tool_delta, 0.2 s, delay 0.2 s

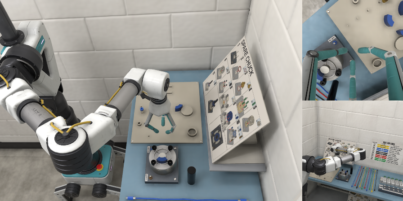R -44 971 663, 0 100 3, 93 -1 38, 32, tips 0 -22 200, 19 11 199, -20 12 200. Base. Camera 1073, -7 76 64, 100 9 0

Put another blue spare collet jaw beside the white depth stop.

R601547519501497501501t500500500i500500500m500500500 B500500500
